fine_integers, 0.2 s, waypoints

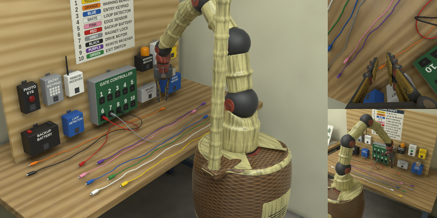R 625 -75 891, 14 -8 -99, 55 84 1, 23. Base. Camera -887 1087 1733, 71 -55 -43, -61 -79 0
62537,-7489,89060,8574,28599,-602,2260,0,0,0

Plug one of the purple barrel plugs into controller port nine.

62458,-12659,89023,10855,27856,-802,2262,7,-17,0
